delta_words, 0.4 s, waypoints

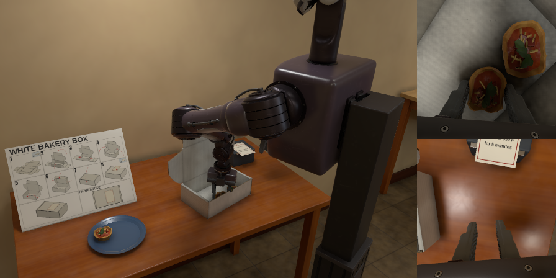R 257 724 1372, -15 97 17, 74 0 68, 25. L 70 854 1198, 0 100 0, 98 0 -21, 48. Base. Camera 876, 1 44 90, 100 -2 0

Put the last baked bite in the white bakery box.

R right 0 L down 1 tipaway 0 open 12 B500500500
